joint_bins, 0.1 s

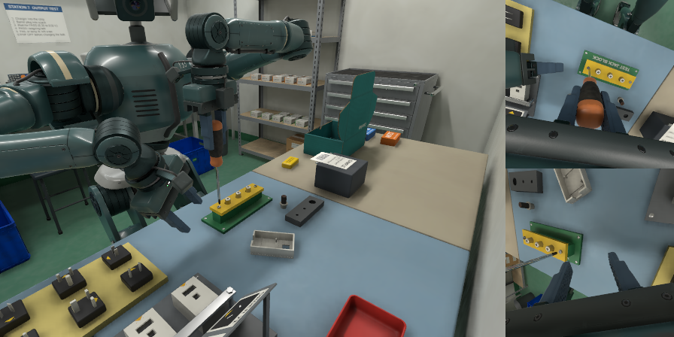R joints 80 63 -85 125 -82 63 38, 370 -140 89, 3 49 -87, 36 -82 -45, 56. L joints 109 10 -87 101 -70 92 -81, 350 -40 212, 0 0 -100, -12 99 0, 29. Torso joints 344. Base. Camera 775 -405 413, -59 68 -43, 76 65 -1

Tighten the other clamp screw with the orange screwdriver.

128 128 128 128 128 128 128 129 131 127 124 127 130 125 166 0 128 128 128 128
